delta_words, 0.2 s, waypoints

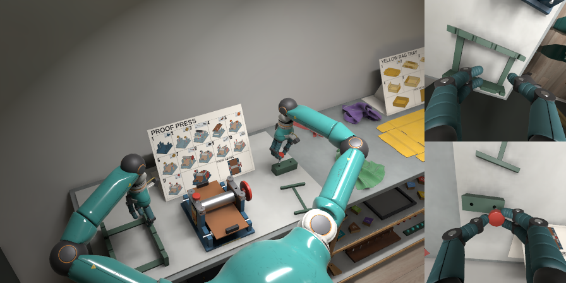R 288 1059 1235, 0 100 0, -81 0 -59, 18, tips 0 -18 145, 12 18 146, -12 18 146. L -232 996 834, 1 100 -1, 70 -1 -71, 42, tips 0 30 146, 12 -29 146, -12 -29 146. Base. Camera 1177, 0 63 78, 100 0 0

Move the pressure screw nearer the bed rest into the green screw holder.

R left 1 down 11 near 1 tipaway 0 close 14t500527486i500479491m500477490 L right 0t500500500m500500500 B500500500
